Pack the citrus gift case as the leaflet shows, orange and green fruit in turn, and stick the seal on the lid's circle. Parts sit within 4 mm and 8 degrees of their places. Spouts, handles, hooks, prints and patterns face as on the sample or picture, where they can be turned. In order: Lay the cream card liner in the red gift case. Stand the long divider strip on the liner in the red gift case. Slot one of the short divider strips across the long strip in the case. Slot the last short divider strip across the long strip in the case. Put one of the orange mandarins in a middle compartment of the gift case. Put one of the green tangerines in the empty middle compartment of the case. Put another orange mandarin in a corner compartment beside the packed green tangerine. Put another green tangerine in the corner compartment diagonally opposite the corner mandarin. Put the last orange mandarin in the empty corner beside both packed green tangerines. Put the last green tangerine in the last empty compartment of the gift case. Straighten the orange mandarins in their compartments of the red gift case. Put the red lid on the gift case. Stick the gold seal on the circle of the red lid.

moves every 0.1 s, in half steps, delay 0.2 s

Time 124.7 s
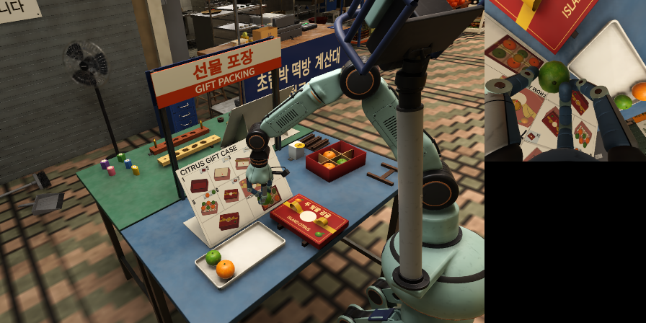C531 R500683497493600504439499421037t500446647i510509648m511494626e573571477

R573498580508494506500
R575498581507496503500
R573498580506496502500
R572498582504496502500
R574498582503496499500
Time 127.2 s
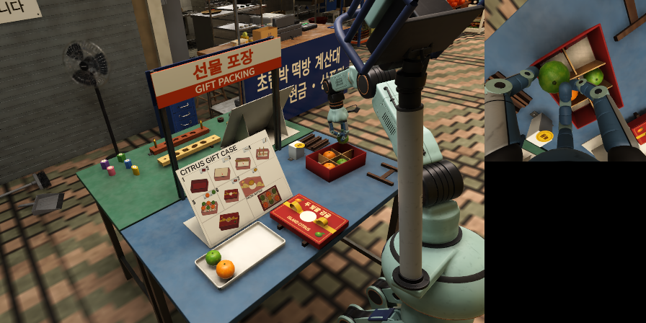C531 R591688599514598488457495410037t500446647i510509648m511494626e599596527

hold
hold
hold
R497508492501496498500
R493516484503490499500
R493526484503490499500
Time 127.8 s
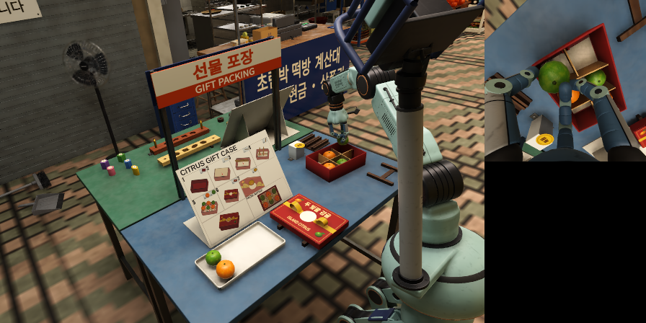C531 R591688599515598488458496409037t500446647i510509648m511494626e598596527

R496532490503492499500
R496536494
R497534497500498500500
R498528499
R500520500
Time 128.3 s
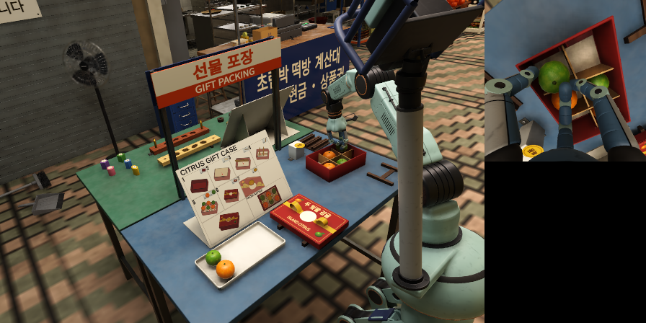C531 R589697596516598491464497407037t500446647i510509648m511494626e597596527

R500510500
hold
R501500498
hold
Rt500499499i504499500m498501501
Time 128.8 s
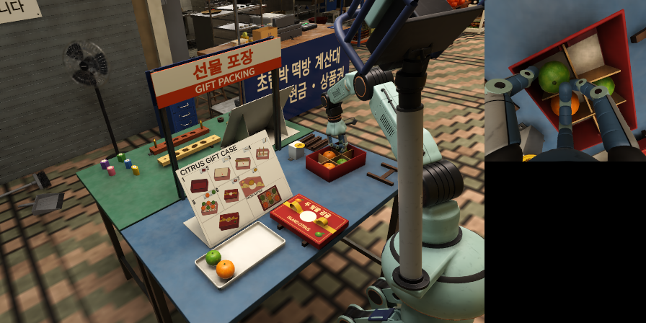C531 R589700596516598491464497407037t500446647i510509648m511494626e597597527

Rt500499498m497501501
Rt500499498m496501502
Rt500501498
Rt500501500m500500501
Rt500501501m502500499
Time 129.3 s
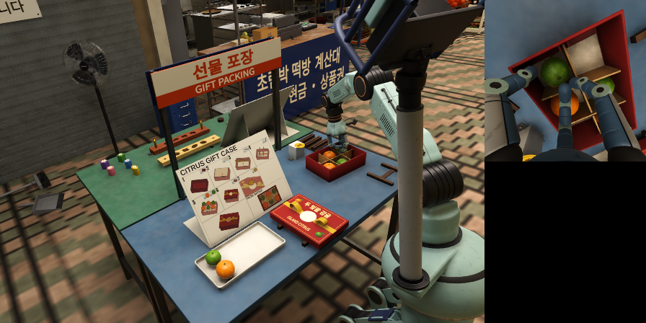C531 R589700596516598491464497407037t500445645i513508648m508495628e597597527

hold
Rt500500501
hold
hold
R500478500
R500454500
